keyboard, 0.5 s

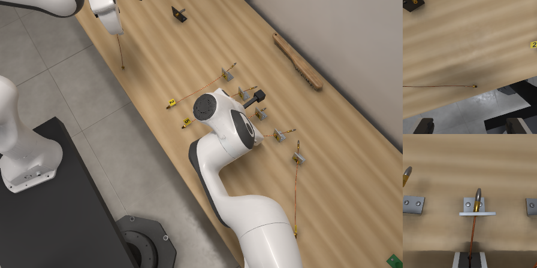R 67 920 447, 41 87 28, 57 0 -82, 2. L -325 743 730, 9 100 -1, 25 -3 -97, 80. Camera 954, -7 91 40, 100 8 0

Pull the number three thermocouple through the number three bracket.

R> d24 r5 w12 q2 z4
